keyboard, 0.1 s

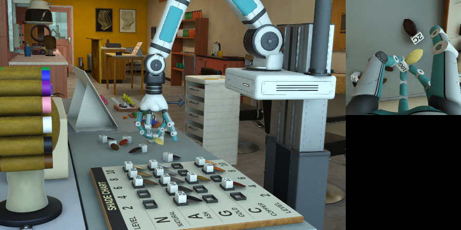R -62 348 1494, 0 100 0, -79 0 -61, 27, tips 0 -21 145, 89 -29 145, 11 18 145, -13 18 145, -90 -29 145. Base. Camera 433, 0 18 98, 100 -2 0

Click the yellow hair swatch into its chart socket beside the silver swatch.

> d11 s24 q9 x15
